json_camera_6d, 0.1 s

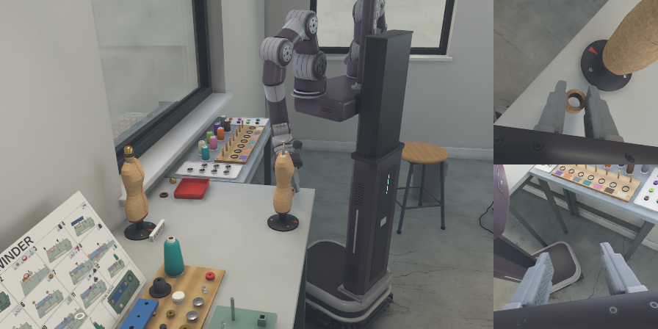R 505 -498 2094, -64 76 -7, -48 -33 81, 60. L 155 85 1474, 16 95 -27, -96 8 -27, 26. Base. Camera 756, -3 -91 -41
{"right": {"position": [0.505, -0.498, 2.094], "rotation": [-0.596, -0.555, -0.581, -0.483, -0.330, 0.811], "gripper": 0.060}, "left": {"position": [0.155, 0.085, 1.474], "rotation": [0.237, -0.299, -0.924, -0.959, 0.082, -0.272], "gripper": 0.026}, "base": [0.000, 0.000, 0.000]}

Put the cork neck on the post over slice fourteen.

{"right": {"position": [0.506, -0.498, 2.094], "rotation": [-0.596, -0.555, -0.581, -0.483, -0.330, 0.811], "gripper": 0.060}, "left": {"position": [0.142, 0.055, 1.478], "rotation": [0.324, -0.045, -0.945, -0.946, -0.011, -0.324], "gripper": 0.000}, "base": [0.000, 0.000, 0.000]}
